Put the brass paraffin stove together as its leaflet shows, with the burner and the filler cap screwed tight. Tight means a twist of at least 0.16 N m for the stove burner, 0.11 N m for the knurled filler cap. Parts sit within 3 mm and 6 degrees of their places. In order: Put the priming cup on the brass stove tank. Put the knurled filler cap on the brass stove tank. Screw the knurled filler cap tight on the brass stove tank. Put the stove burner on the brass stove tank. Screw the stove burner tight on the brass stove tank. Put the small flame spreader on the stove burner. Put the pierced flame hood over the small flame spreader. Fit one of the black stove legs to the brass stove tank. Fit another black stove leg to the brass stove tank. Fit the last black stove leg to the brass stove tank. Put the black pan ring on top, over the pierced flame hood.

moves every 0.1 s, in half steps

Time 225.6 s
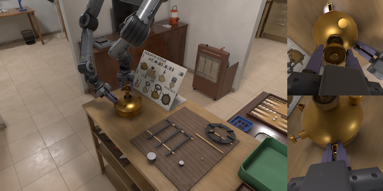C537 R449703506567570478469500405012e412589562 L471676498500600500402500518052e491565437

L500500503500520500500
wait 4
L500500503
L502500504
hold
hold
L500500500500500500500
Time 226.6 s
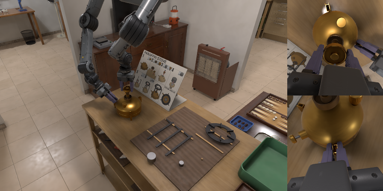C537 R449703506568570478469500405012e412589562 L471676498500600500402500521052e490565438

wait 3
R500500500500498500524 L500500500500500500514
L500500500500500500512
hold
hold
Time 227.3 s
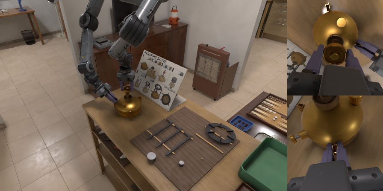C537 R449703506568571478469500405018e412589562 L471676498500600500402500520059e490565438

hold
hold
R499498502
R485484505 L499490502500486500500
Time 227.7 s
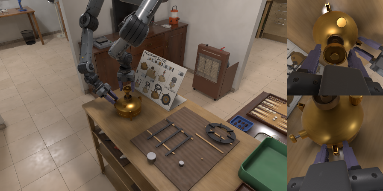C537 R449703506568571479470500405036e412589562 L471676498500600500402500520064e490565438

R468466509 L500480503500464500500
R450444518500504500500 L500474503500440500500
R443426520500512500500 L502472501500422500500
R445414521502524501500 L500470500500414500500
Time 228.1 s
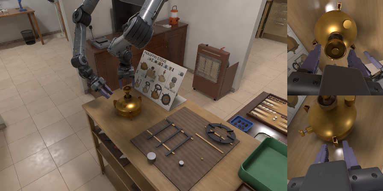C537 R441693509567571477467500405036e397584575 L471671499500600500401500486064e495566436

R450408518500536500500 L504472495500414500500
R455404519500542500500 L513476482497414497500
R455404519500542500500e466458619 L523480470495416493500
R453404518500544500500e475452611 L531490458494416492500
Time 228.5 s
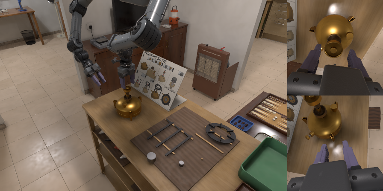C537 R428670514555572458440500420036e386575603 L474664495503600499437501422064e502568433

R450406518500548500500 L535502454495414490500
R444418525501556498500 L536508455498416490500
R433430529503562500500 L536508455498416490500
R426450534502566501500 L535508456499416489500
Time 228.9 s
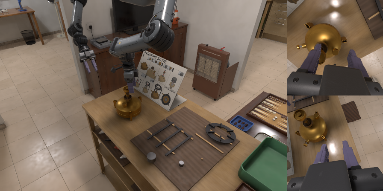C537 R415651519533573441413500451036e385564626 L482665485511599501499501400064e515567429

R423468534500570500500 L535510456502418489500
R425482538501570498500 L535510456504418490500
R423488540503570500500 L534510458505418491500
R421490543503570500500 L531510458507418492500
